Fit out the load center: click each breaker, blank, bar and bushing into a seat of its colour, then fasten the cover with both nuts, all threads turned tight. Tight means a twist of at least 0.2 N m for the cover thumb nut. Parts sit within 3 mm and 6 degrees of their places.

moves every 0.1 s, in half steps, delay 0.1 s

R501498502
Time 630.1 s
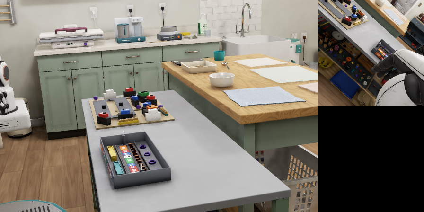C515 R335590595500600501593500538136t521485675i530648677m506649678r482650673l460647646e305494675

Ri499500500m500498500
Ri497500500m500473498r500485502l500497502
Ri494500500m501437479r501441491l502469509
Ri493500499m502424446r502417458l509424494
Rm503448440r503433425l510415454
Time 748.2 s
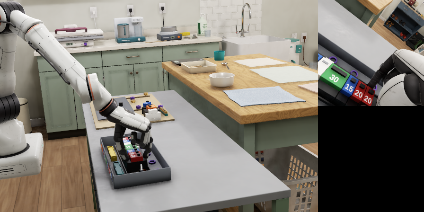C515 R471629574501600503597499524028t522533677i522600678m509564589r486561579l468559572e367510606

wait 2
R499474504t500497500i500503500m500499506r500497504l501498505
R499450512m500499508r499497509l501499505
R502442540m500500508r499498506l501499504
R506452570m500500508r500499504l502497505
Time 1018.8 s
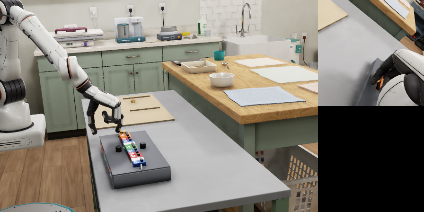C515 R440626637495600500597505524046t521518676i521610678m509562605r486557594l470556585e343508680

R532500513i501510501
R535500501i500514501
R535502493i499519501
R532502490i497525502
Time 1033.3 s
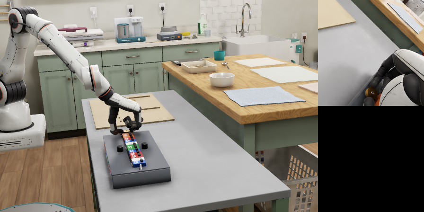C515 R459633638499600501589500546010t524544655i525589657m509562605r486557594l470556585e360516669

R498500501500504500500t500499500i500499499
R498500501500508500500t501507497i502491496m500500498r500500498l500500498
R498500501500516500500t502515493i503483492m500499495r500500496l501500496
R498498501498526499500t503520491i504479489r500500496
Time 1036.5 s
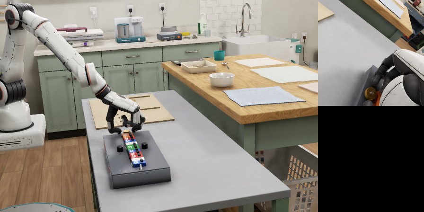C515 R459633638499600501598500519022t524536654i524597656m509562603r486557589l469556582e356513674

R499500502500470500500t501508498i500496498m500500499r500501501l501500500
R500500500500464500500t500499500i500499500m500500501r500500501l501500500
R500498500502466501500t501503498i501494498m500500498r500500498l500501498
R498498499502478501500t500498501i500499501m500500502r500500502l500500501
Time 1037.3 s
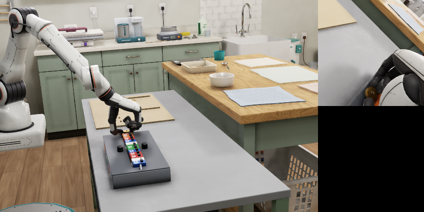C515 R459633638499600501588500547012t524543654i525590656m509562606r486557594l470555585e361517669

R499498502500502500500t500503500i501495500
R498498501500504500500t500499500i500501500
R498500501500506500500t501506497i501493496m500500498r500500498l500500498
R498500499500516500500t502514493i503485492m500499495r500500496l501500496
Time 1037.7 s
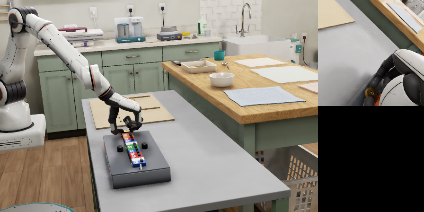C515 R459633638499600501590501545010t524544654i525589657m509562606r486557594l470555585e360516670

R498500499500526500500t502520491i504480490r500500496l501501496
R498498501499530498500m500500495r500500496l501501496
R496498501498530499500t503520492i503480490m500500495r500500496l501501496
R496498499498530499500m500500496r500500496
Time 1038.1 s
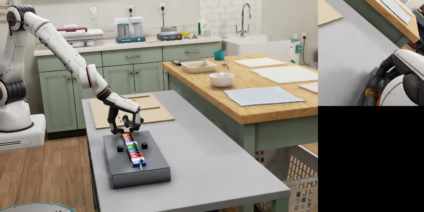C515 R459633638500600501596500527007t522546653i526587656m509561599r486557589l470556579e358514672

R498500499498532499500t506520491i503479489m500500496r500501496l500501497
R498500499498532499500m500500496r500501496l500501497
R498500499499532502500m500500496r499501496l500501497
R496500499499532502500m500501496r499501496l500501497
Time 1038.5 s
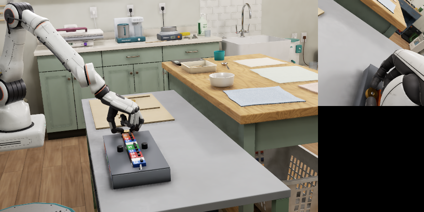C515 R459633638500600501600500505007t521546654i525587656m509561593r486558583l470558575e354512676

R496500499498532501500
R498498499498532499500t508520492m500502498r500502498l500501498
R498498499498530499500
R498498499498520499500
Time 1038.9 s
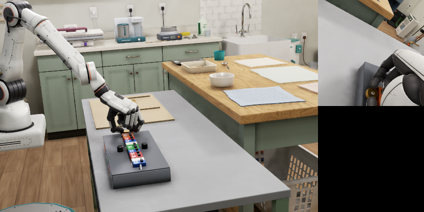C515 R459633638499600501599501485007t519546653i525587656m509563590r486559580l469559573e352510679

hold
Rt510520491m500501499r499501499
hold
R497498497500500500500
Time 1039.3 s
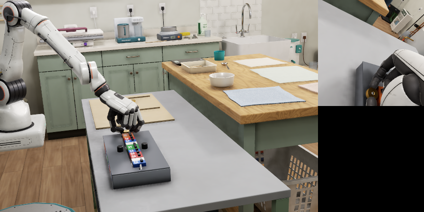C515 R459633638500600501597501477008t521546653i526587656m509564589r486560579l469559572e351510681

R497498497500492500500
R499498498501486498500t506515494i503485493
R499498498501486498500t502505498i501494498
R499496498501488498500t499500500i500501500
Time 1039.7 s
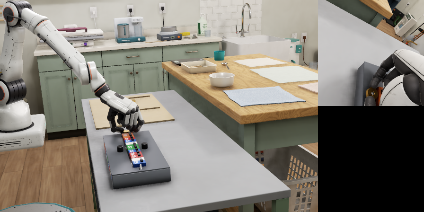C515 R459633638499600500599501484008t524546654i526587656m509565589r485560579l469559572e352510680

R499498498500486500500t498499500
R499498498500480500500t498498500i499502500
R498498499502466499500t499498500i499502500
R498496499502452499500t500494500i499506500m500499503r500499502l500499502
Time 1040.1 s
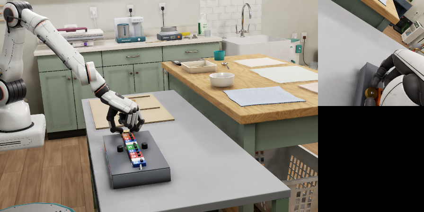C515 R459633638499600500600501498012t522543654i525589657m509565589r485560579l469559572e353511678

R500496500502462499500t501493500i499508499m500499508r501496504
R500498500502482501500m500499508r500498508l500499506
Rt501498501i499502500m499500509r500499506l502496506
R499498502m499499507r500500504l501498508
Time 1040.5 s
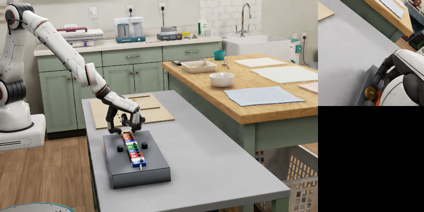C515 R459633638499600500598501519022t523537654i524597656m509563597r486557586l469558576e356513674

Rt501502500m500499507r500499507l501499507
R499498502501488498500t501503500i500499500r500500506
R501498502500470500500t501507498i501496498m500499500r500500502l501500500
R501498502500462500500t500502500i500497500m500500501r500500501l501500500
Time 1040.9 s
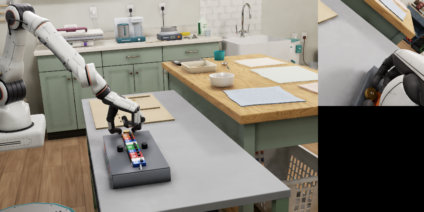C515 R459633638500600500597500526019t524539654i524596656m509562605r486557593l470556584e356513674

R500500500500464500500t500503499i500495499m500500499r500500499l500500499
R498500499502476501500t500497501i500500501m500500501r500500502l500500501
R498498499502488501500t500501501i500496501m500500501
R498498501t500502501i500496501
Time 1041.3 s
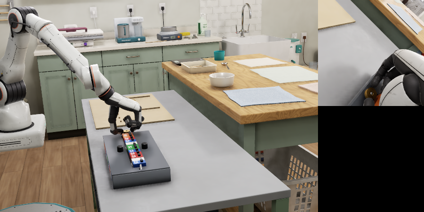C515 R459633638499600500588500547015t524541654i524593656m509561604r486557593l470556584e360516670

R499498502t500504500
R499498502500502500500t500504500i501495500
R499498502500504500500i501495500
R499498502500504500500t500500499i500497499
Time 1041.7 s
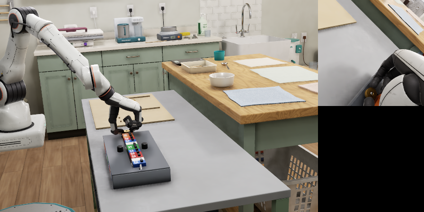C515 R459633638499600500588500547010t524544655i525588657m509561605r486557594l470556585e361516669

R498500501500504500500t501509495i501490494m500500497r500501497l501500497
R498500501500514500500t502517491i503483490m500499495r500500496
R498500501500524500500t503520491i504481490r500500496l501501496
R498498501501530498500m500500495r500500496l501501496
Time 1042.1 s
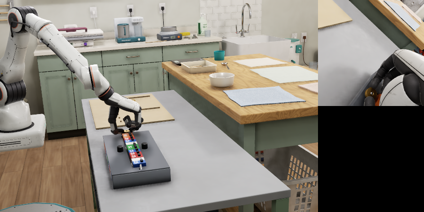C515 R459633638499600501592501539007t524545653i525586655m509561601r486557591l470556582e360516670

R498498501499530498500t504521491i504480490m500500495r500500496
R498498501498530499500m500500496r500500496l500501497
R498498501500532500500m500500496r500501496l500501497
R498498501500532500500m500500496r500501496l500501497
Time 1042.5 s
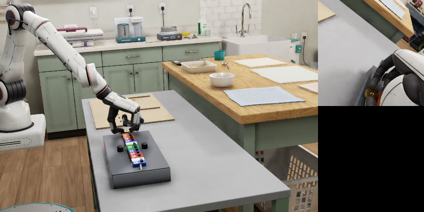C515 R459633638499600501598500520006t522546654i528585656m509561596r486557587l470557578e356513674

R496498501498530499500t507521491m500500496r499501496l500501497
R498500501498530499500m500501497r499501497l500501497
R498500499498532501500
R496500499498532501500t511521491m500502498r500502498l500501498
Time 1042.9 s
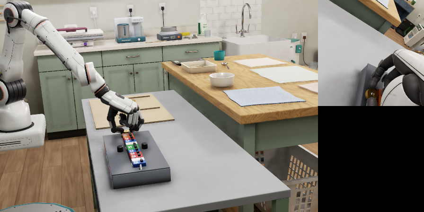C515 R459633638500600501600500498006t518546654i528586656m509561591r486558582l469559574e353511678

R496500499498532499500
R497500497500522500500
R497502497500510500500t513521490m500501499r499502499
hold
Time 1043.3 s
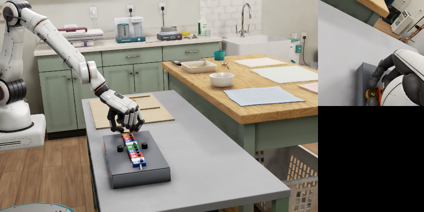C515 R459633639500600501598500478007t518546654i529586657m509563589r486560580l469560572e351510681

hold
R498502499498486501500
R498502499498472501500t511518492i500482490
R498500499500472500500t504508497i499492496
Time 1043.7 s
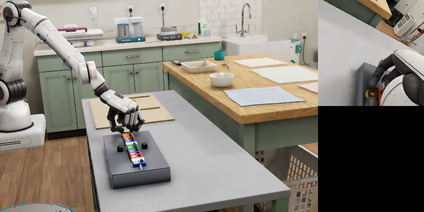C515 R459633638500600500599500486007t520546654i528586657m509564589r485561579l469560572e351510680

R498500499502480501500t498500500i501500500
R498500499500484500500t498499500i501501500
R498500501500484500500t498498500i501502500
R500498500500476500500t499497500i501502500
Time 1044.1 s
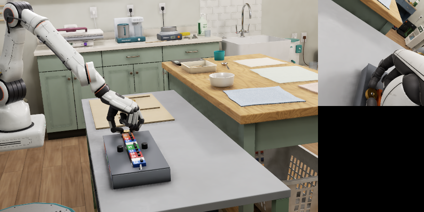C515 R459633638500600500600500502010t519545654i528588657m509564589r485561579l469560572e353511678

R501496498500470500500t500495500i501505500m500500501r500500501l500500501
R499496498502476501500t502492500i498509499m500499507r500499502l500499502
Rt504494501i497507500m500499508r500497508l501497507
Rt504497501i496504500m500500508r500498505l502495507
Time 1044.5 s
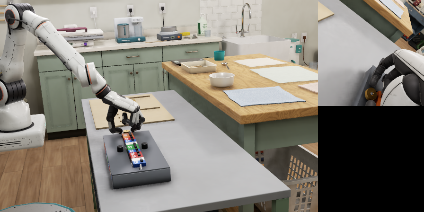C515 R459632638499600500598501519020t519538654i528595657m509563593r485560581l468559574e355513675

Rt503499501m500500508r501496506l501498507
Rt502502500i498498499m500499507r501497505
R500500500500488500500m500499506l500501504
R500500500500474500500t501503500i500498500r499501505l501500503
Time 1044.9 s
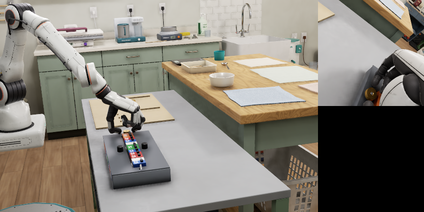C515 R459632638499600501598501520020t523537655i524596656m509562603r486555590l469556582e356513674

R499500502500468500500i500499500
R499500502500466500500t501506498i501494498m500500497r500502499l501500499
R500500500502476501500t500502500i500496500m499500500r500501501l500500501
R500498500502488501500t500502501i500496501m500500501l500500501
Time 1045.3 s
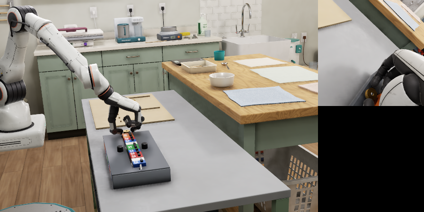C515 R459633638499600500590501543014t524542654i525592655m509562603r486557592l470556584e359515671

Rt500501501i500497501m500500502
R498498501500502500500t500502500i500495500
Rt500499500i501495500
R498498501500504500500t500500499i500499500
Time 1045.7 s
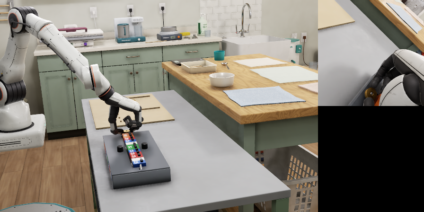C515 R459633638499600500589501545011t524543655i525588657m509562605r486557594l470556585e360516670

R498500501t501508497i502492496m500500498r500500498l501500498
R498500501501504498500t502517493i503485491m500500495r500500496l501500496
R498500499501514498500t502521491i504480489r500500496
R498500499500524500500m500500495r500500496l501501496
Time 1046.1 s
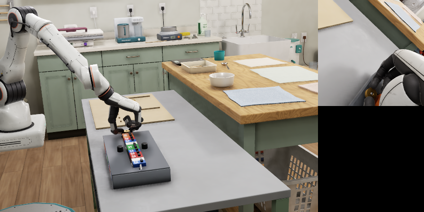C515 R459633638500600501591500541008t524545654i526587656m509562601r486557591l470556582e360516670

R498500501500528500500t503521491i503480490m500500496r500500496l501501496
R498500501498528499500m500500496r500501496
R498500499498530499500m500500496r500501496l500501497
R498500499499530498500m500500496r500501496l500501497
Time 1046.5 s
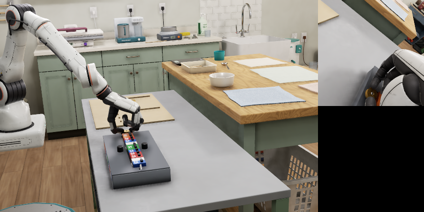C515 R459633638499600501598501521007t521546654i525586656m509562596r486557586l470557578e357514673

R498500499501530498500m500500496r500501496l500501497
R498498499500530500500t508520491m500501496r499501496l500501497
R498500499498530499500
R496500499498530499500t509520491m500502498r499502498l500501498
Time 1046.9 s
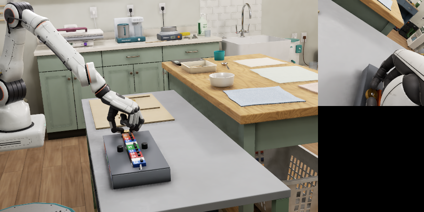C515 R459633639499600501600501499007t519546653i525586656m509563591r486558581l469559574e354512677

R497500497498530499500
R497502497498530499500
R497500497498522499500r500502499
hold
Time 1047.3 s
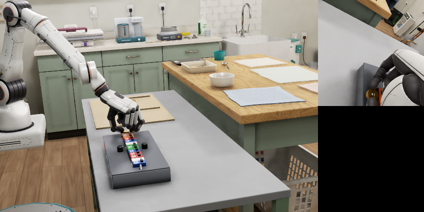C515 R459633639500600501598500480008t518546653i526586656m509564589r485560580l469560572e352510680

hold
R497502495499504502500t512521490
hold
hold
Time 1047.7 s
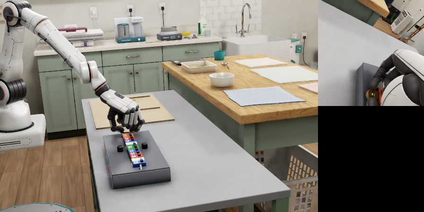C515 R459633639500600501598501478008t518546654i526586656m509564589r486561579l469560572e351510681

R497502497500492500500
R497502497500480500500t510516493i502485492
R497500497500482500500t503505498i501495498
R498500499500486500500t498499500i500501500
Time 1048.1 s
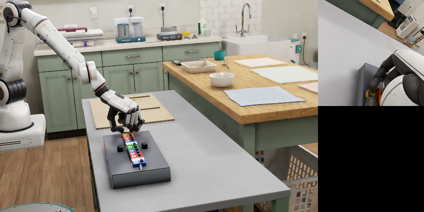C515 R459633639500600501599500488008t520546653i525586656m509564589r486561579l469560572e352510680

R498500499500488500500t498498500
R498500499500482500500t498498500i500502500
R499498498500468500500t499497500i500502500
R499496498500458500500t500494500i499507500m500499502r500499502l500499502
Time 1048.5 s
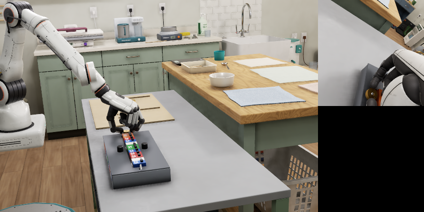C515 R459633638499600500600501502011t518544653i526588657m509564589r486561579l469560572e353511678

R501496498502470499500t503493501i498510500m500499508
Rt504495501i498507500m500497511r500497508l501497507
Rt504498501i499502500m500499510r500498506l502496506
R498498501500500500500m500500507r500496506l501498507
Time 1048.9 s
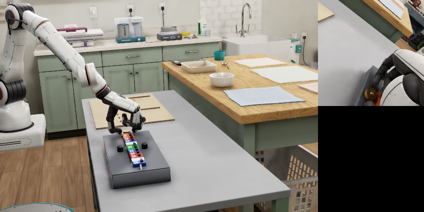C515 R459632638500600501598500519021t521537654i524598657m509561599r486558585l469557577e356513674

R498498501500498500500t502502500i500497500m500501505r500499507l501499506
R500498500500486500500r500500503l501500503
R500500500500472500500t501503500i500497500r500501504l501500502
R500502500500468500500i501497499r500501502
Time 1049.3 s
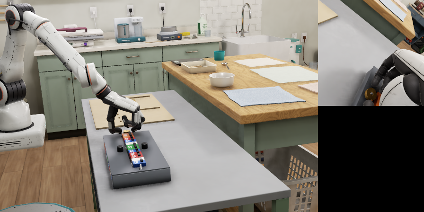C515 R459632638500600500596500526019t524538654i524595657m509562605r486557591l470555584e356513674

R498500499500472500500t501507498i501493497m500500496r500501498l500501498
R498498499502480501500t501503500i501495500m500500501r500500501l500500501
R499498502502490501500t500502500m500500501l500500501
Rt500501501i500502501
